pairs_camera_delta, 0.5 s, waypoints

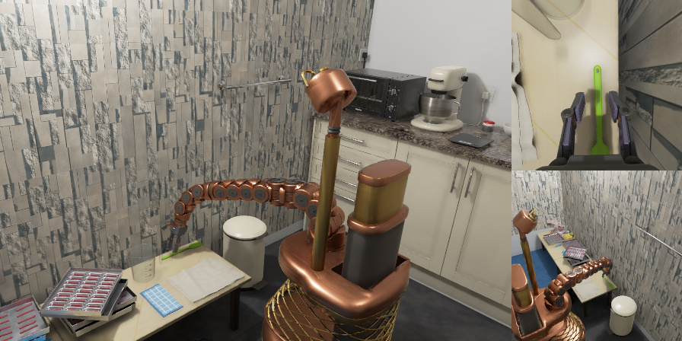R -426 393 2075, -31 94 17, -69 -35 63, 41. Camera 1196, 5 -93 -37

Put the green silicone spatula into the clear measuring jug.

position x=-4 y=+34 z=+18 rotation rx=-0.1 ry=+0.0 rz=+0.1
